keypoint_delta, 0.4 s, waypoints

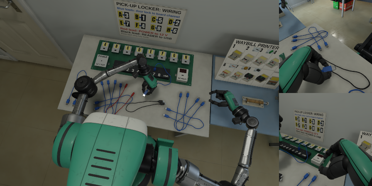R 396 839 259, -58 74 33, 2 -39 92, 12, tips 15 28 125, 15 66 126, 7 43 74, -10 40 66, -21 39 59. L 41 940 320, -27 90 -33, -87 -9 49, 4, tips 14 -33 125, 16 -58 126, 6 -45 63, -10 -43 56, -22 -42 51. Base. Camera 1061, 0 95 32, 100 0 0

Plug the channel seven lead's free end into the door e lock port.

R500500500501499505501502496t500500500i500500500m500500500r500500500l500500499 L517467538535520571530521582t502477492i504522491m500500500r500500500l500500500 B500500500
